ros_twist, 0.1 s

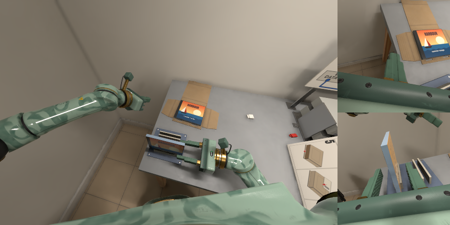R 303 -86 74, 40 91 -10, 92 -40 -1, 50. L 551 28 107, 49 -58 -65, -76 -65 0, 0. Base. Head -9 53. Camera 138 -11 547, 59 -9 -80, -15 -99 0

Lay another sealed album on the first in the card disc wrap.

right_twist: {linear: {x: 0.004, y: 0.008, z: -0.001}, angular: {x: 0.00, y: 0.00, z: 0.00}}
right_gripper: {position: 0.010}
left_twist: {linear: {x: 0.000, y: 0.000, z: 0.000}, angular: {x: 0.00, y: 0.00, z: 0.00}}
left_gripper: {position: 0.000}
cmd_vel: {linear: {x: 0.000, y: 0.000}, angular: {z: 0.00}}
head: {pan: 0.00, tilt: 0.00}
